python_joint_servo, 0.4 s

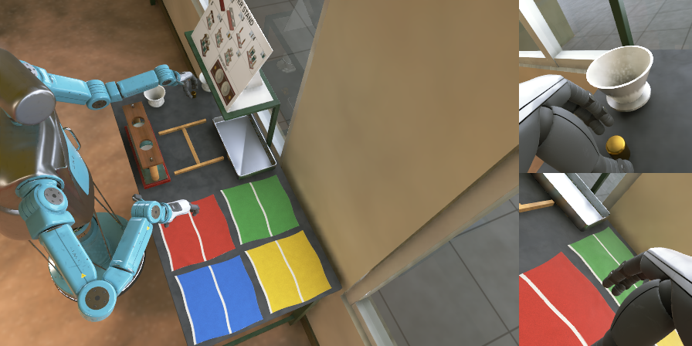R joints 46 78 -54 135 47 -63 52, 404 -287 173, 0 0 -100, 98 18 0, 87, tips 15 -4 124, 21 97 126, 4 97 125. L joints 42 12 -3 58 -7 -57 59, 658 361 38, 27 -21 -94, -62 -79 0, 44, tips 15 -17 125, 21 -76 126, 4 -76 125. Torso joints 359. Base. Camera 312 -867 1500, 28 42 -86, 92 -39 10
right.servo_j([0.806, 1.362, -0.939, 2.361, 0.823, -1.095, 0.901])
right.gripper.move(0.087)
right.move_thumb(0.015, -0.004, 0.124)
right.move_index(0.021, 0.097, 0.126)
right.move_middle(0.004, 0.097, 0.125)
left.servo_j([0.729, 0.216, -0.055, 1.015, -0.114, -0.999, 1.035])
left.gripper.move(0.044)
left.move_thumb(0.015, -0.017, 0.125)
left.move_index(0.021, -0.076, 0.126)
left.move_middle(0.004, -0.076, 0.125)
torso.move(0.359)
base.move(0.000, 0.000, 0.000)

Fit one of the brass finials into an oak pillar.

right.move_index(0.021, 0.098, 0.126)
left.servo_j([0.736, 0.210, -0.057, 0.966, -0.124, -0.957, 1.045])
left.move_index(0.021, -0.077, 0.126)
left.move_middle(0.004, -0.076, 0.126)
